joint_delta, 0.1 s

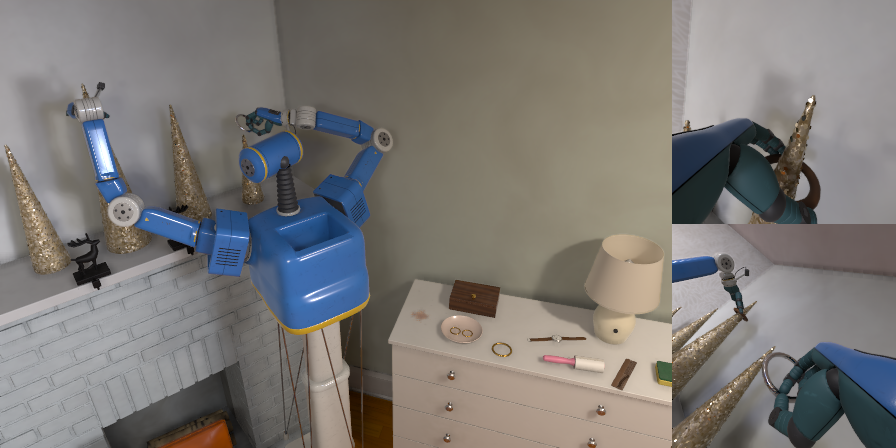R joints 94 84 -31 129 84 -49 52, 402 -38 873, 53 54 -65, 46 46 76, 0, tips 18 37 106, 19 53 107, 6 45 62. L joints 100 81 -21 65 67 -91 70, 546 464 1008, 70 -50 -50, -63 -77 -11, 78, tips 15 0 125, 21 -88 126, 4 -98 125. Torso joints 942. Base. Camera -1412 621 1550, 76 -42 -50, -51 -86 -6

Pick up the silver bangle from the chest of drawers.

R501500501500501499500500t501509497i503486488m500500500 L467517503525523494495485t500493501i500499500m500507500 B500500500
